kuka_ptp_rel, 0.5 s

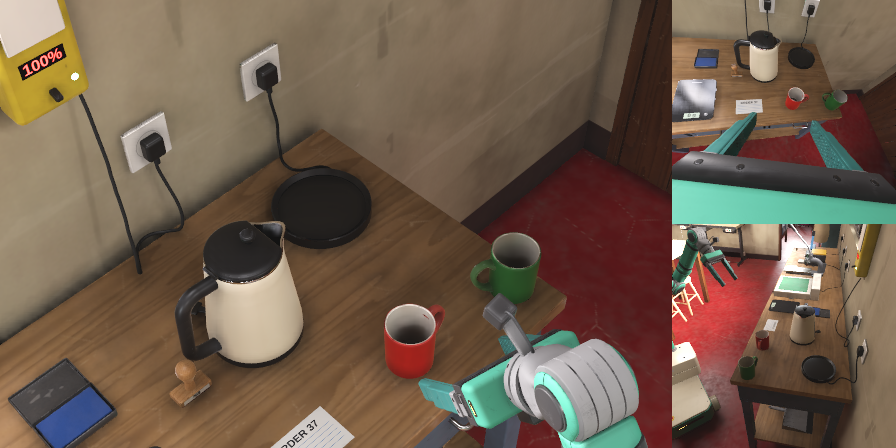R joints -149 59 46 131 87 101 -2, 87 463 338, 59 29 -75, 50 -86 6, 100. Camera -554 564 1303, 67 5 -74, 2 -100 -4

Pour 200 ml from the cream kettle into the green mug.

PTP_REL {A1 7.79, A2 -2.92, A3 4.90, A4 -8.41, A5 17.15, A6 -9.23, A7 3.69}
GRIP(82.0)
